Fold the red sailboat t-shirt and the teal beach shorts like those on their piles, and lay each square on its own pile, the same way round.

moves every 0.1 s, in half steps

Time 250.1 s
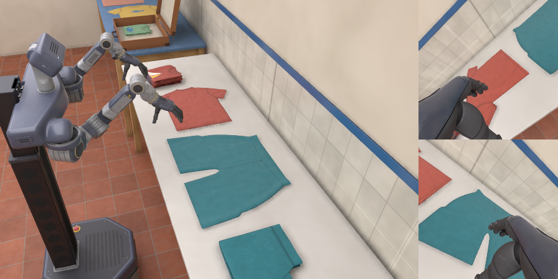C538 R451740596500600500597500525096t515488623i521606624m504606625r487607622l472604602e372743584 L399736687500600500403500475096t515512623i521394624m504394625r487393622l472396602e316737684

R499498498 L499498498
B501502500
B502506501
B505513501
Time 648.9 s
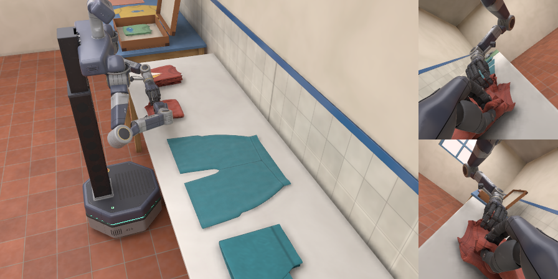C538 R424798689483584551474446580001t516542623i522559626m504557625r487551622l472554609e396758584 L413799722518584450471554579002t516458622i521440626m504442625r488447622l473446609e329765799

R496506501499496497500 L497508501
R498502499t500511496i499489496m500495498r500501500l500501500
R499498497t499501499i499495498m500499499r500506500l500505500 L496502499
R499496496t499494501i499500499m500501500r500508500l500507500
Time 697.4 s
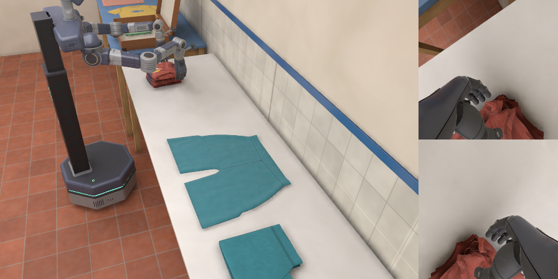C538 R449783795466571562540570441059t514510624i521584625m504585625r487585621l472587609e414726713 L426783839534571438527430435060t515491625i521416625m504416625r488415622l472413609e338738859

R490498515 L506500485e511492492
R491500513 L506500485
R491500513 L504498484
R489500512 L504498484
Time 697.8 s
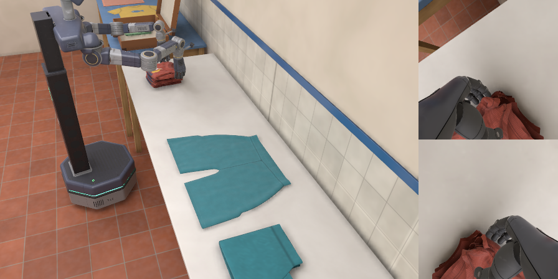C538 R447784799466571562540570441059t514510624i521584625m504585625r487585621l472587609e414726715 L427783836534571438527430435060t515491625i521416625m504416625r488415622l472413609e339737858

R489498512 L505498487
R491498513 L504498488
R492498511 L504498488
R490498510 L504500488
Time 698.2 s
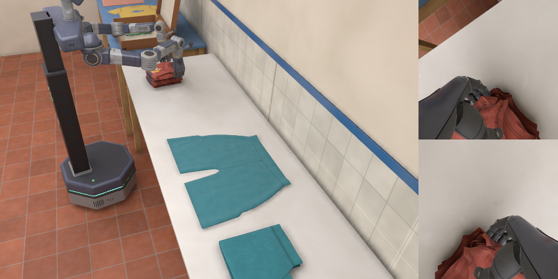C538 R446783801467571562540570441061t514510624i521587625m504586625r487585621l472587609e414726717 L428783834534571438528430434061t515491625i521415625m504414625r488415622l472413609e341736856

R491500509502500501500i500497500
R494500508m500498500
Ri500494500m500497500 Lm501503500
Li499502500
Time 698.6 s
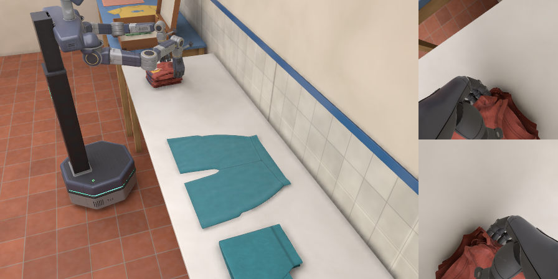C538 R446783801467572561540570440063t515510624i521588625m504587625r487585621l472587609e414726718 L429783833534572439528430434062t515491625i521414625m504413625r488415622l472413609e341736856

Ri500493500m500496500 Lm501504500
Ri500493501m500496501
Rm500496501 Lm500504501
Rm500497500
Ri500493500
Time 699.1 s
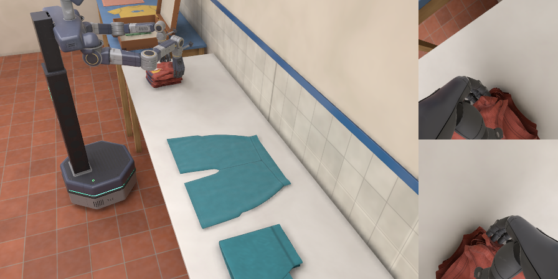C538 R446783802467572561540570440060t514510624i521586626m504583626r487585621l472587609e414726718 L429783833534572439528430434060t515491625i520416625m504415625r488415622l472413609e341736856

hold
Ri500493500 Li501500500
Ri500497500 Lm500504500
Rm501500500 Li500499500
hold
